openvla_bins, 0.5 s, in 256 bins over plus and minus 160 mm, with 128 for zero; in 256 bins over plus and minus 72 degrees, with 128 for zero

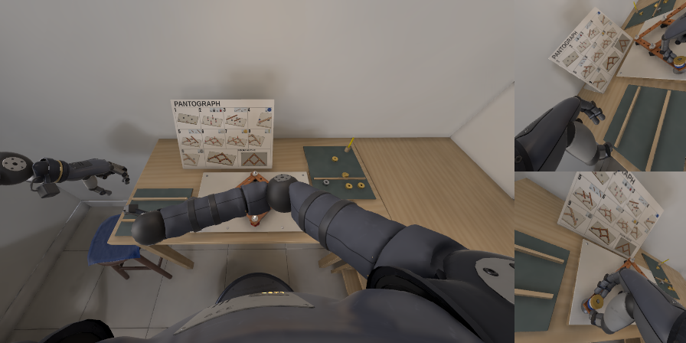R -207 159 594, 0 61 80, 37 -74 56, 30, tips 15 25 124, 24 70 125, 7 70 125, -10 40 61, -22 39 55. L -475 49 578, 0 60 80, -56 66 -50, 41, tips 15 -19 124, 24 -75 125, 6 -75 125, -10 -40 65, -21 -39 59. Base. Head -9 53. Camera 640, 0 -61 -80

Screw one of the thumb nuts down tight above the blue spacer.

129 129 129 128 83 69 81 128 128 128 128 128 128 128 128 128 128 128 130 128 128 131 128 128 128 128 128 128 110 128 128 128 128 128 128 128 128 128 128 128 128 128 128 128 128 128 128 128 128
